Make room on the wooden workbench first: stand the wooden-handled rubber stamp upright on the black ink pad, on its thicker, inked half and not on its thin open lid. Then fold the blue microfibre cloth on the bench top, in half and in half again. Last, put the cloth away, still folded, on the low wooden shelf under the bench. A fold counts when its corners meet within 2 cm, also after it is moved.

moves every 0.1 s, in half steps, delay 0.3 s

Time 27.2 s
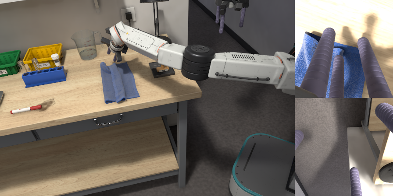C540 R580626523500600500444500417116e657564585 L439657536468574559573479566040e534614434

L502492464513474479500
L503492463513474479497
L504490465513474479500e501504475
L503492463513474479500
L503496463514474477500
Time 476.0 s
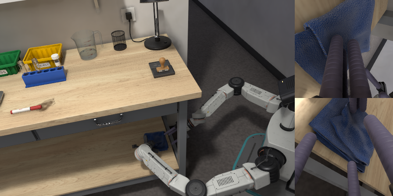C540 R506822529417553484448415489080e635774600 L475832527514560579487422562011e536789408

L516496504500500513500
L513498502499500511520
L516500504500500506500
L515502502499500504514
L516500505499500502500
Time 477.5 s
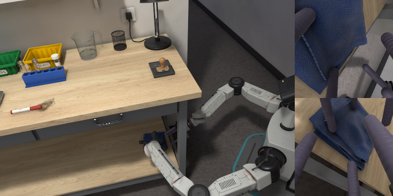C540 R506822529417553484448415489080e635774600 L484829531505562579499421562107e538787400

hold
hold
R502494493498498501506 L504494501
R504492484499496502514 L504484501498500499500
R504490478499496504500 L502476499
R504490474499494504509 L500470494496500499490
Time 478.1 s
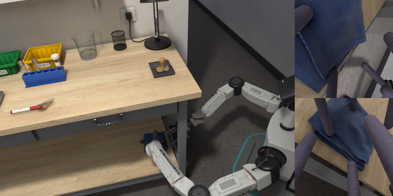C540 R506822529417553484448415489080e635774600 L486829531504561579499421561114e538787399

R505490475 L496476480488498502500e498486501
R505492482499496502500 L495482470480498502478
R503494489 L495488462473498502500
L493488456470496505491
L493486456472496504500
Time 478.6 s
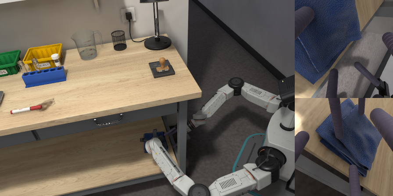C540 R507820523416551480451414488100e634775599 L486824529504565576499424565104e538784399

L492486461474496504497
L496492472482498501500
L497494484488500502500
hold
hold
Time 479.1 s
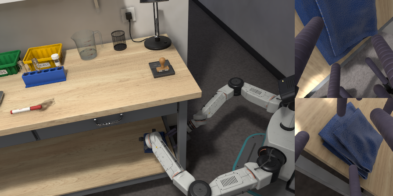C540 R507820522416550479452413488100e634775599 L484821518499582557498443582080e537775399

L502498499
hold
hold
L501500502504498499500
R498500501500500500490 L497502503508498500495
R490504503501502498500 L493508504517498501500
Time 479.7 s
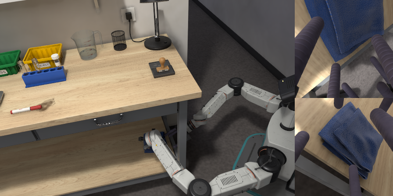C540 R507820522416550479451413488100e634775599 L483820516499585553499447585080e537773399

R480506504501506496471 L489512505523498501491
R466510506502508493500 L485518507530498501500
R459516510501510491479 L484516509534498502496e515548473
R457516509501512491500 L485516507534496502500
R455516510501512491481e461502462 L485516505532496501500
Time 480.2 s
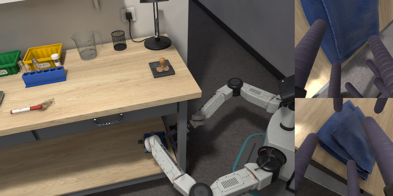C540 R504822523417552481449415489071e632774598 L482823517498576565497435576071e539777396

R457516511501510491500e464504463 L487514504526496503500
R463518509501510491496e468504464 L490518503519498500500
R475518506503508495500 L496518501511500501500
R489520503501504498500 L500520500504500501497
R497518503 L502516501
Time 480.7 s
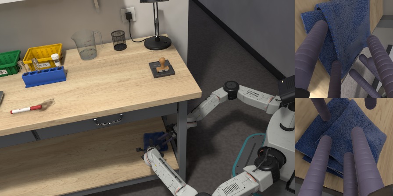C540 R491827525421560490440420493033e623773588 L477828518495556583496417556067e542787389

R500514500 L502512499
R501514498 L502508499
R502512499500500500494
R502508501
R504506505500500500488
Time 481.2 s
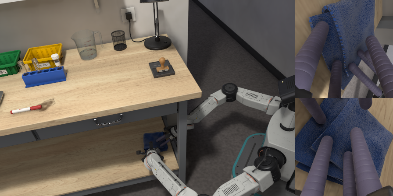C540 R489832526422562493439421494033e619775584 L477833518495553585497415552064e543791389

R502506508
R502504508500500500494
R503506510
R502506508500500500485
R503506510
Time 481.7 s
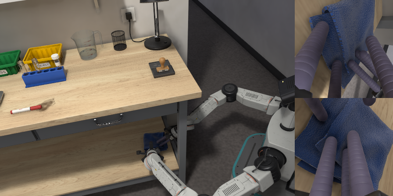C540 R489834527421561493439421494016e620776584 L477833518494552585497415552064e543791389

R503506510
hold
hold
hold
hold
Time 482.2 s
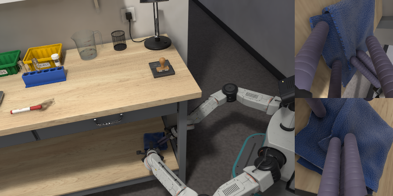C540 R489834528421561492439421494008e620777585 L477833518494552585497415552064e543791389

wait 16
R504500505
R504494505
R505488503
R506484500
R508486500
R510488497
R511490497
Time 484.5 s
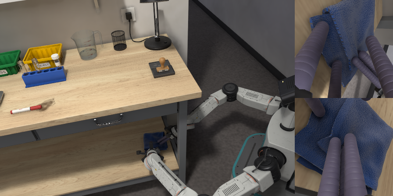C540 R490833528421561492439421494008e621776586 L477833518494552585497415552064e543791389

R511492495
R511494497
R510494497
R506496498
hold
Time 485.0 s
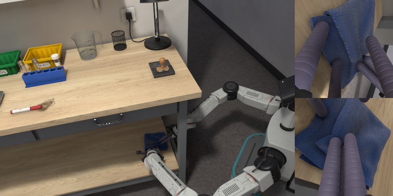C540 R492831528421561493439421494008e622774587 L477833518494552585497415552064e543791389

hold
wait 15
R503498497500498500500
R505498494500496500500
R505498494500494500500
R506498492500492500500
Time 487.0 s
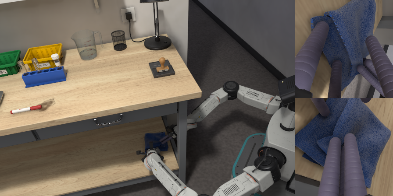C540 R493830527421561493439421494008e622773587 L477833518494552585497415552064e543791389

R506498492500492500500
R504500493
R503500495500498500500
R501498498
hold
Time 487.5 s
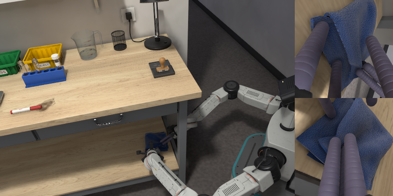C540 R494830525422562488439421490008e623773588 L477833518494552585497415552064e543791389

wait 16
R502504499
R503510497
R503512497
R503512497e502520501
R503512497e502520501
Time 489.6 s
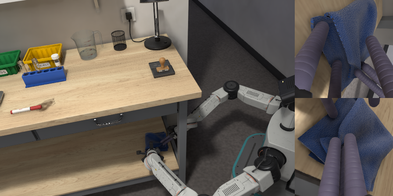C540 R495831524422562488439421490008e623773588 L477833518494552585497415552064e543791389

R503512497498500501510e497514497
R503506495500500500506
R502502493500500500510
R501504491
R500500492499500498514
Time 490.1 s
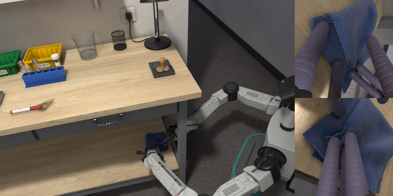C540 R495834524422561487440421490017e623776588 L477833518494553585497415552064e543791389

R500500492
R501504496499500498507
R500502494
R501502496
R501502496
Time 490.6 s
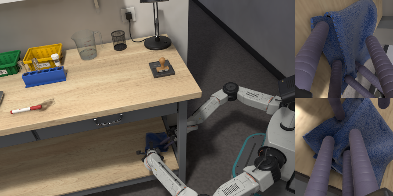C540 R495833522422561487440421490032e622776587 L477833518494552585497415552064e543791389

R501502496500500500500
hold
hold
hold
R501494498
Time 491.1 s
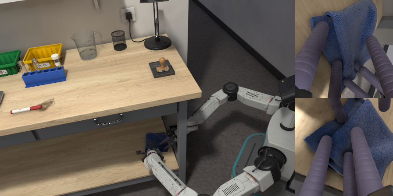C540 R495833521422561488440421490035e622776587 L477833518494552585497415552064e543791389

R501484498500500500506
R506476500498498501500
R511470501499498502528 L502502499
R522466504498496507500 L502494499
R535466504497492511529 L502484499498500499503
R540470507498492513500 L502474499494500500503
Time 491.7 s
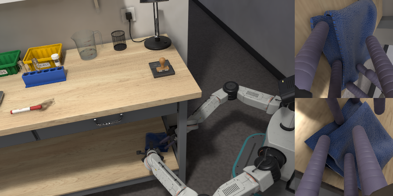C540 R496830521422561487440421490046e622774587 L477833518494552585497415552064e543791389

R539472505498492513520 L506470498489500499505
R532476503497494509500 L512470498481502500500
R524482503498494507500e525516522 L515476495472504498505
R515488500499496504500e511514509 L517476495466504498500
Re506506505 L519476492464504498504
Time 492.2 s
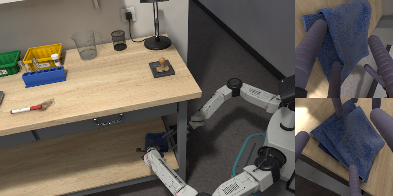C540 R505822522417552481449415488099e631774596 L478828518495558582496418558070e542787389

L519476492466504500500
L515478493468502499500
L511484497477502499500
L508488498485502500500
hold
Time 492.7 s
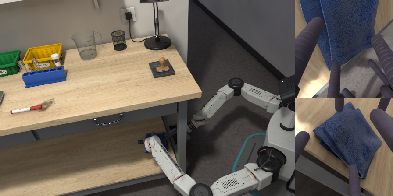C540 R507820522416550479452413488099e634775599 L482822516498579561498439579079e539777395

L502496499498500501500
L502498499
hold
hold
L500500500504502499500
L498502501507504496496
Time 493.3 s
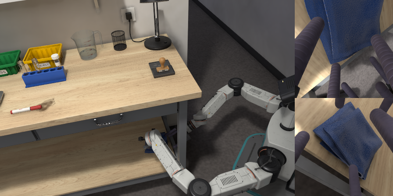C540 R507820522416550479451413488099e634775599 L483820516499585553498447585079e537773399

L494504500512506492500
R500498500500500500494 L490506501518510490492
R496500501500504500500 L487510500521514487500
R488504502499508498476 L487512500523514485495
R477510501500514494500 L487510500524514484500
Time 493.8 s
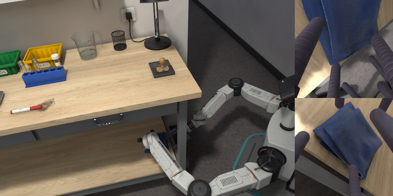C540 R507820522416550479451413488099e634775599 L482821516505581559499441581074e537775399

R468516504501520489460 L487510498527514486496e497542524
R461518503503524489460 L487510498527514486500e499544530
R461520503503526489460 L489510497523514487500
R468520504501524489466 L491512499518510490500
R474518504500520492480 L494516500513506494500
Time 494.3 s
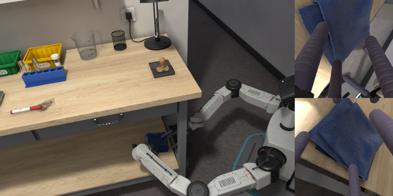C540 R501823523417555489445417494088e628774594 L478825515524564573500424566062e537783403

R484518501501512496500 L498518501
R494518500 L500516500502502499497
R501516502 L500514500500500500497
R500516500 L500512500500500500497
R500512500 L502506499
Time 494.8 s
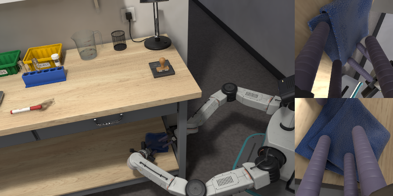C540 R493829523421561503439421503039e618773583 L476829515534552579499417556062e536790409

R500510500500500500494
R503508503
R504506505500500500488
R504506505
R504506505500500500493
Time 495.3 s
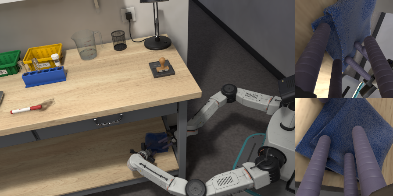C540 R493833523421561504439421503035e618775582 L476831515534551579499416555058e536791410

R502506508
R502506508499500498494
R505506509
R505506509500500500485
R505508509
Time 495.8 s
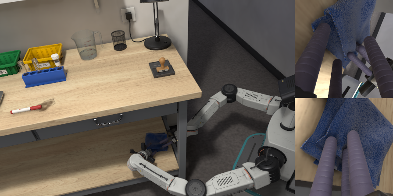C540 R494834524421561504439421503016e619776583 L476831515534551579499416555058e536791410

R504506507 L502502499
hold
hold
R503502503
R504496505
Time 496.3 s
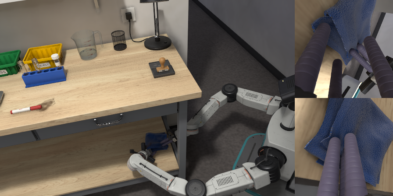C540 R494834526421561503439421503009e620776584 L476831515534551579499416555058e536791410

R503490503
R502486501
R502484501
R502484501e498500499
hold
hold
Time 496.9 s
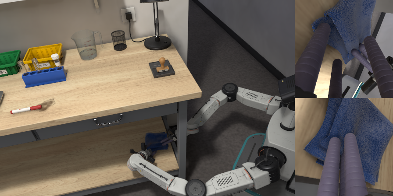C540 R495833526421561503439421503009e620775585 L476831515534551579499416555058e536791410

R501494502 L502502499498500499503
hold
hold
hold
hold
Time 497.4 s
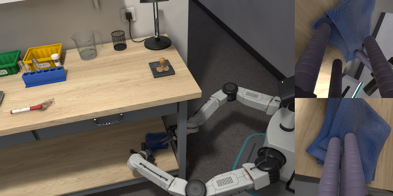C540 R495831526421561504439421503009e620775585 L476831515534551579499416555058e536792410

hold
R502490499
R502482499
R500478500
R500478500
R500478500
R501482502
